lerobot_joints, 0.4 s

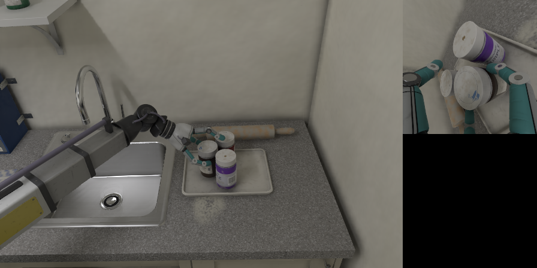R joints 36 109 109 -49 -61 -112, 585 -586 1015, 0 -82 -57, 0 57 -82, 87, tips 0 -64 146, 40 20 147, -40 22 147. Torso joints 676. Camera -250 -620 1717, 80 6 -60, 2 -100 -6
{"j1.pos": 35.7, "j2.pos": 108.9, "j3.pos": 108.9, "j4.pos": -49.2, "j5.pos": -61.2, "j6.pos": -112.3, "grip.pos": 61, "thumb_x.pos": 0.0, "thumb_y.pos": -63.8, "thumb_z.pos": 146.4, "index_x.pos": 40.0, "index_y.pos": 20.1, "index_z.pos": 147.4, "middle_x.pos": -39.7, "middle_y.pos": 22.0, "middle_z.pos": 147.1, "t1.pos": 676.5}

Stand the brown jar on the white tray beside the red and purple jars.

{"j1.pos": 35.8, "j2.pos": 109.2, "j3.pos": 109.2, "j4.pos": -48.5, "j5.pos": -61.3, "j6.pos": -112.6, "grip.pos": 56, "thumb_x.pos": 0.0, "thumb_y.pos": -63.0, "thumb_z.pos": 146.7, "index_x.pos": 40.7, "index_y.pos": 21.8, "index_z.pos": 146.3, "middle_x.pos": -41.2, "middle_y.pos": 24.0, "middle_z.pos": 146.2, "t1.pos": 676.6}
